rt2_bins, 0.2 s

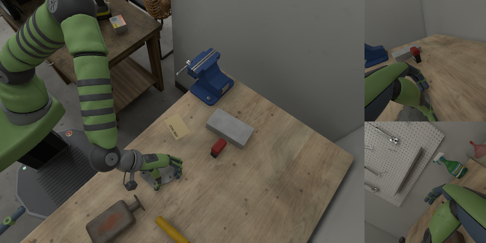R 601 18 224, 31 95 -2, 95 -31 -2, 118, tips 15 -28 141, 23 110 144, 6 110 144. L 690 337 19, 34 -7 -94, -25 -97 -3, 63, tips 15 -2 145, 23 -80 144, 6 -80 144. Camera 838 259 748, -32 34 -88, 73 68 0

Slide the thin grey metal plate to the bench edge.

0 128 128 128 128 128 128 0 128 128 128 128 128 128 128 128 128 98 118 128 127 131 126 119 128 128 128 128 128 128 128 128 128
